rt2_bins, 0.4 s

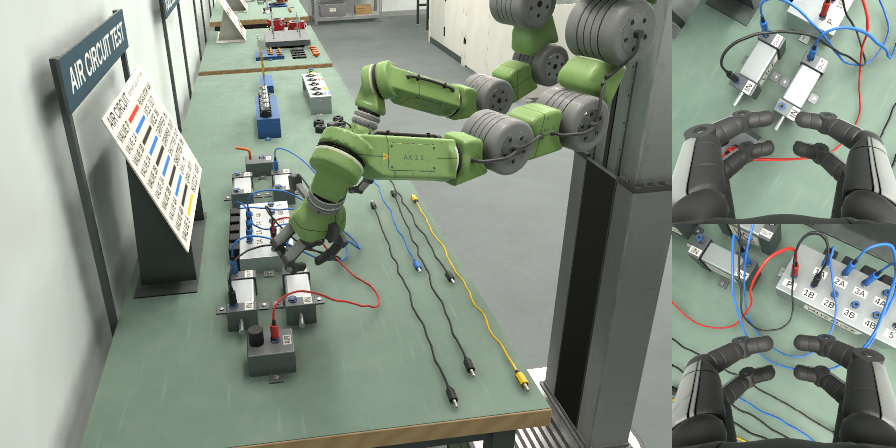R 544 -8 146, 42 22 -88, 48 -88 1, 19, tips 18 -18 130, 18 18 131, -18 18 130, -18 -18 131. L 651 297 149, 24 -39 -89, -88 -48 -3, 20, tips 19 18 130, 18 -18 131, -18 -18 131, -18 18 131. Base. Camera 710 1310 709, -11 -89 -44, -99 14 -4

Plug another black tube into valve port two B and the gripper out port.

0 129 128 128 128 128 128 215 128 128 128 128 128 128 128 128 128 128 128 128 129 128 127 128 128 128 214 128 128 128 128 128 128 128 128 128 128 128 128 95 134 127
